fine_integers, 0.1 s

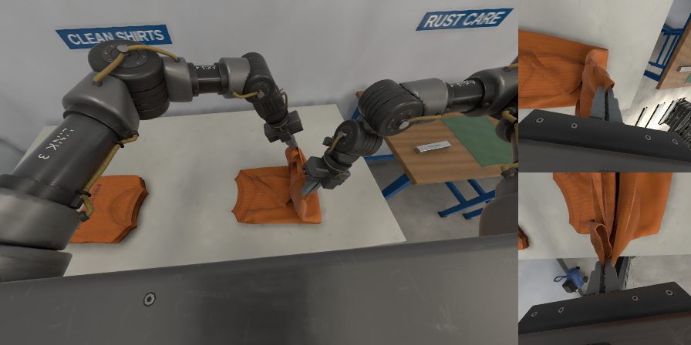R 345 -168 244, -13 36 -92, -1 -93 -37, 5. L 530 -161 243, 0 -46 -89, -1 -89 46, 3. Base. Head -5 58. Camera 119 -7 734, 53 -5 -85, -9 -100 0
34451,-16790,24353,-27594,-278,1844,458,53046,-16117,24280,26673,-186,31,325,0,0,0,-876,10126

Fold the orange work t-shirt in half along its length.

34581,-15288,23650,-27878,-173,1631,191,53088,-14744,23564,26759,-192,35,150,1,0,0,-881,10129
